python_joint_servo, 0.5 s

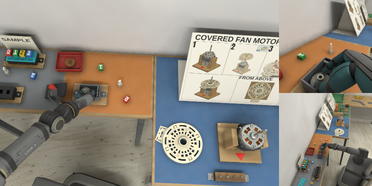R joints -98 42 -89 124 29 11 79, 529 97 37, 62 32 -71, 46 -89 0, 13, tips 13 22 104, 12 57 105, 6 36 59. Torso joints 398. Base. Camera 227 -179 959, 36 7 -93, 29 -96 4
arm.servo_j([-1.718, 0.736, -1.560, 2.163, 0.510, 0.188, 1.383])
arm.gripper.move(0.013)
arm.move_thumb(0.013, 0.022, 0.104)
arm.move_index(0.012, 0.057, 0.105)
arm.move_middle(0.006, 0.036, 0.059)
torso.move(0.398)
base.move(0.000, 0.000, 0.000)

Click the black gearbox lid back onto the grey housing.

arm.servo_j([-1.767, 0.732, -1.643, 2.134, 0.492, 0.258, 1.371])
arm.gripper.move(0.012)
arm.move_thumb(0.012, 0.022, 0.104)
arm.move_index(0.013, 0.055, 0.105)
arm.move_middle(0.005, 0.036, 0.061)
